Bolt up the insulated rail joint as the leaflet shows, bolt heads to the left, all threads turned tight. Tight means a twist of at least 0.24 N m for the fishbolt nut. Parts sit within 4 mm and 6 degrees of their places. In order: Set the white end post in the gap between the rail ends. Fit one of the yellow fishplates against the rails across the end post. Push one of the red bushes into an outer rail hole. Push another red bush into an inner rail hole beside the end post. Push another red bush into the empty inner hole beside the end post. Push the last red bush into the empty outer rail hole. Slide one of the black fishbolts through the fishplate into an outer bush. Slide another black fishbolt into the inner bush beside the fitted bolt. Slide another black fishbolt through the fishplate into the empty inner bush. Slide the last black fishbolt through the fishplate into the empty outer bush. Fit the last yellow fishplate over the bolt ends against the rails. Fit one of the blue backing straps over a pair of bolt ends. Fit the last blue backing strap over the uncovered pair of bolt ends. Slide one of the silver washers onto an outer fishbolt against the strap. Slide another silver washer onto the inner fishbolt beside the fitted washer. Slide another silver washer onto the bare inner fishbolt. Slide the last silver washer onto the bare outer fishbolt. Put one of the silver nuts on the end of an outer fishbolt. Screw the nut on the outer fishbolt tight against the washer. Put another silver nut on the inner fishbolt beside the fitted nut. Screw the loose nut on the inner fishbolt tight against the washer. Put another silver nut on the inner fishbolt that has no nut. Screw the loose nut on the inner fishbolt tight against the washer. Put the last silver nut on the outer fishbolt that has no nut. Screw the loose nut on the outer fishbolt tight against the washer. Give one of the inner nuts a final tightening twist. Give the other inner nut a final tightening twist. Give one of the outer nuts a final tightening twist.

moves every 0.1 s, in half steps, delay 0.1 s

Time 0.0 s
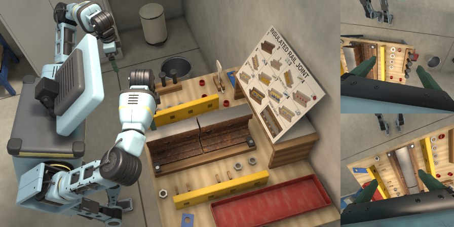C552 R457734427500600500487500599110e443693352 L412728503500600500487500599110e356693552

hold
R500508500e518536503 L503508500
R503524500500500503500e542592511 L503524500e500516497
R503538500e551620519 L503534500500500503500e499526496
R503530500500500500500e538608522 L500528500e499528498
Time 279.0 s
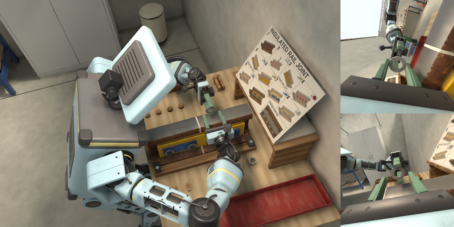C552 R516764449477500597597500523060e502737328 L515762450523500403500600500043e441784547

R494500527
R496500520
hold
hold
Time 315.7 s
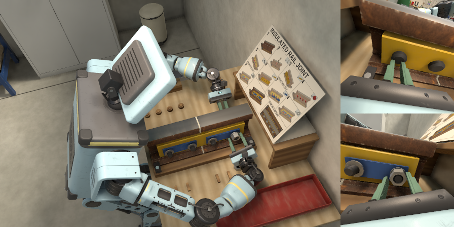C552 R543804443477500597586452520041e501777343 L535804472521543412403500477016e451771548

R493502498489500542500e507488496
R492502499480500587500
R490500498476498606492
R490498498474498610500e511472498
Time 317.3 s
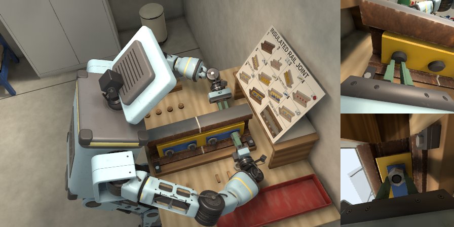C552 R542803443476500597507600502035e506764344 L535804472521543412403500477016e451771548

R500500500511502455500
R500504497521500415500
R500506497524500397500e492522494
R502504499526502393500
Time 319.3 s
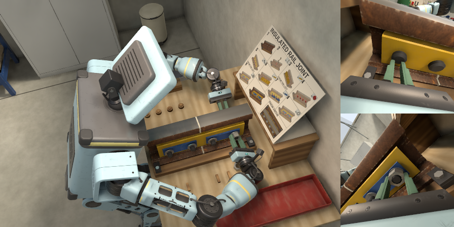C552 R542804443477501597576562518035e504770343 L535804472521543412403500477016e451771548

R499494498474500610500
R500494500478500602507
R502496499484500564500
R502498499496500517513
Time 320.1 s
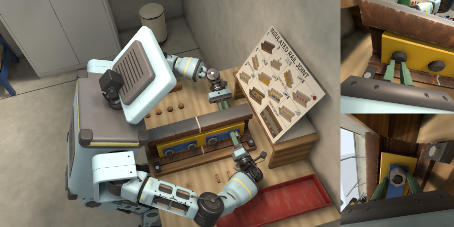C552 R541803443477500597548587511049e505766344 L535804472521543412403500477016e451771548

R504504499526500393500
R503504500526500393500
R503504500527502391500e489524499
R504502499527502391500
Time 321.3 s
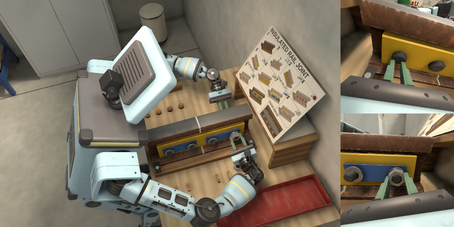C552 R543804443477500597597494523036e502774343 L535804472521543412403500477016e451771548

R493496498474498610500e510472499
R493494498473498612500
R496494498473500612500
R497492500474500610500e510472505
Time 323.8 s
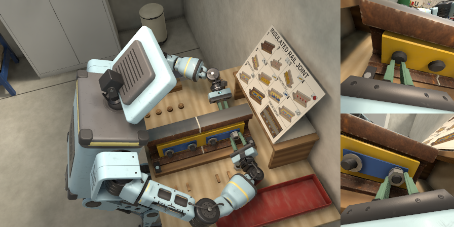C552 R543804444477501597581445519036e501777343 L535804472521543412403500477016e451771548

R493502498480498587500
R490500498474498607492e510474496
R490498498474500610500e513470497
R493498498476500612500e510472499
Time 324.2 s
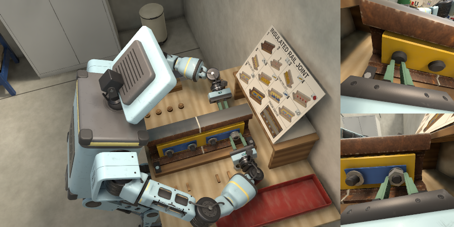C552 R543804444477501597597494523035e502774343 L535804472521543412403500477016e451771548

R493496498474500613500
R494494500473500612500
R497494500474500610500
R497494500474500610500e511472506
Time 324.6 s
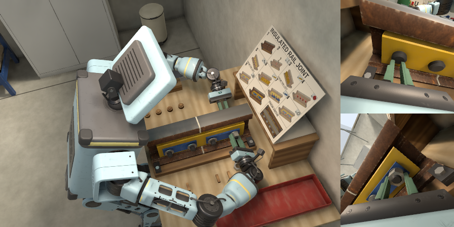C552 R542804443476501597570570516035e504769343 L535804472521543412403500477016e451771548

R500494500476500603507
R500496500486500566500
R501498502496500517513
R500500500510500460500
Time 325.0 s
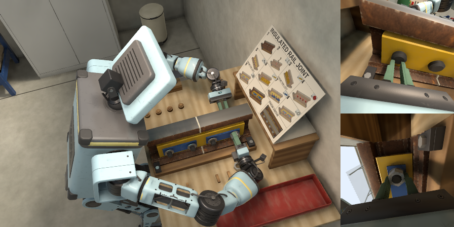C552 R542803443476500597509600502036e506764345 L535804472521543412403500477016e451771548

R500504497521502415500e493518492
R502506496525502395500
R502504499527500391500
R502504499527500391500e492526497
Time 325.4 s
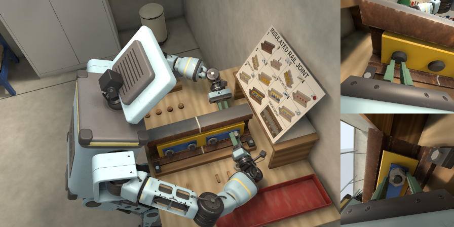C552 R541803444477500597556582513048e505767344 L535804472521543412403500477016e451771548

R503504497526502393500
R504504499526502393500
R504502499527500391500e490522504
R504502499526500393500
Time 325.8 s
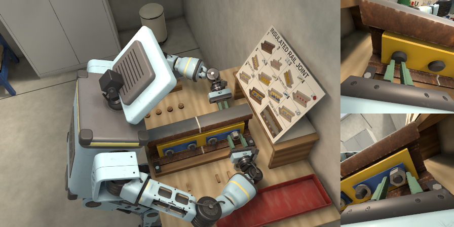C552 R542804444477501597597511523048e502773343 L535804472521543412403500477016e451771548

R506500500525500401481
R503502500517500437500
R499500498504500483500
R495502497489500542500e506486495
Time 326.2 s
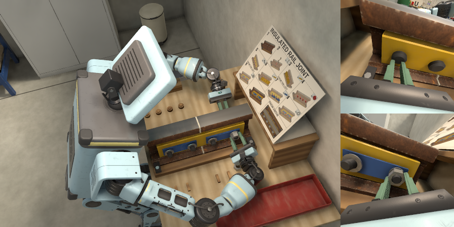C552 R543804444477500597581445519036e501778344 L535804472521543412403500477016e451771548

R493502498480498587500
R492500497474498607492
R492498497473498612500e510472496
R493498498473498612500e510472499
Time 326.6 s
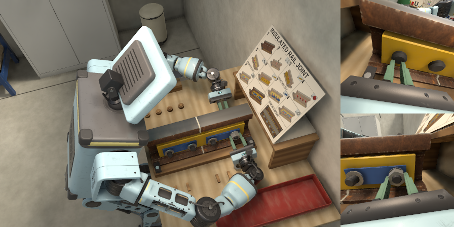C552 R543804444477500597597504523036e503773343 L535804472521543412403500477016e451771548

R493496498474500610500
R496494498474500610500e511470501
R496494498474500610500
R499494498474500610500
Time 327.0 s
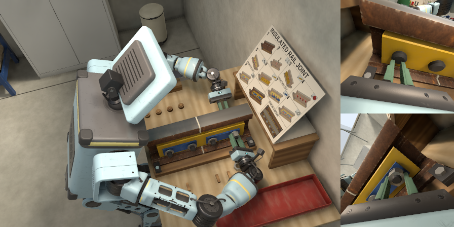C552 R542804444477500597569570516035e504769343 L535804472521543412403500477016e451771548

R502494499476500600500e509474508
R502496499486500563500
R502498499494500524500
R502498499
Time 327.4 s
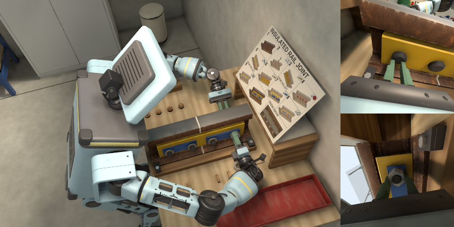C552 R541803444476500597509600502035e506764345 L535804472521543412403500477016e451771548

hold
R502498499502502499513
hold
hold
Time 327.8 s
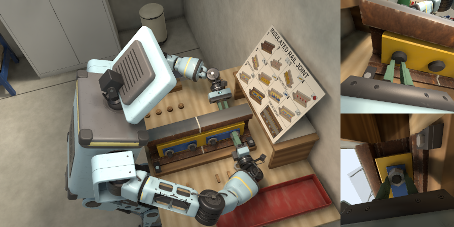C552 R542803444476500597507600501038e506764345 L535804472521543412403500477016e451771548

hold
R500502497502500493500
R500502497511500455500
R500504497521500415500
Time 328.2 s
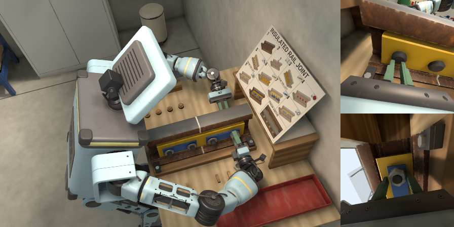C552 R542803444477500597509600502048e506764345 L535804472521543412403500477016e451771548

R500506497524500397500e492522494
R502506499526502393500
R503504500527502391500e492522497
R502504499526500393500
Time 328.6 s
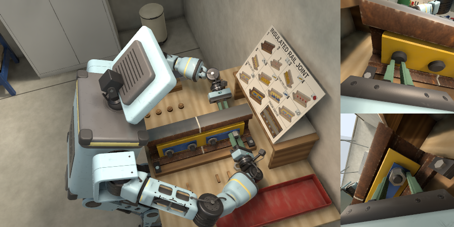C552 R542803444477500597572567517048e504769343 L535804472521543412403500477016e451771548

R503502500526500393500
R504504499527500394500
R504502499527500394500e491522505
R504500499524500400473
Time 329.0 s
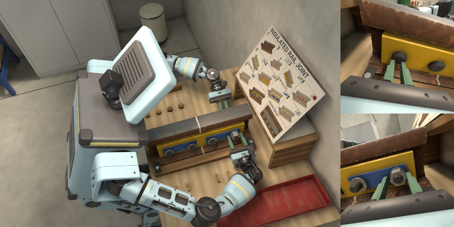C552 R542804444477500597597491523048e502775343 L535804472521543412403500477016e451771548

R504500499516500436500
R502502499
hold
R496504498498500504500
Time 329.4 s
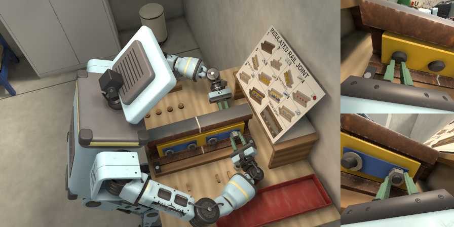C552 R543804444477500597580444519036e501777344 L535804472521543412403500477016e451771548

R496504498494500524500
R495504497490500546500
R495502497486500557500
R495502497486500560500e506484495
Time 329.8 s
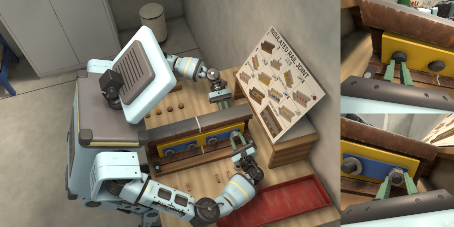C552 R543804444477500597588458521035e501777344 L535804472521543412403500477016e451771548

R495502497486500560500
R493500498486500560500
R495500497488502553500
R495500497491502545500
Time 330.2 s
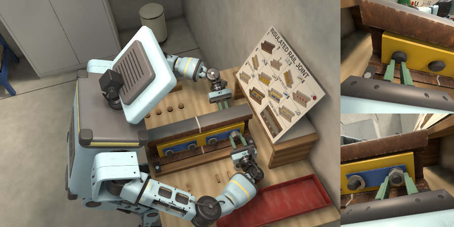C552 R543804444476501597597499524035e502774344 L535804472521543412403500477016e451771548

R495500497494502529500
hold
hold
R495500497495500525500
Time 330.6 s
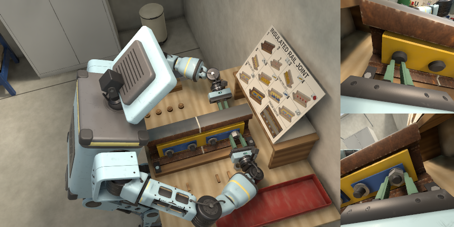C552 R543804444476501597596517523035e503773343 L535804472521543412403500477016e451771548

R495500497492500542500
R495500497490500546500e505484496
R495500497489500545500
R495500497494500532500
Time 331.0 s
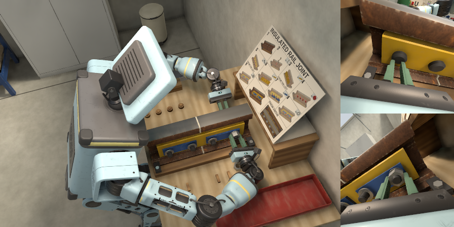C552 R542804444476500597590537522036e503771344 L535804472521543412403500477016e451771548

hold
R495500497498500513500
hold
hold
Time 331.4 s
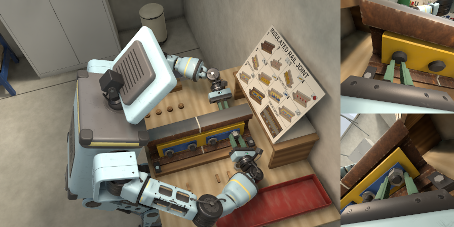C552 R542804444476500597586546521036e504771344 L535804472521543412403500477016e451771548

R496500498500500506500 L476492515
R496500498500500500517 L449484539
L424486537
L409488511
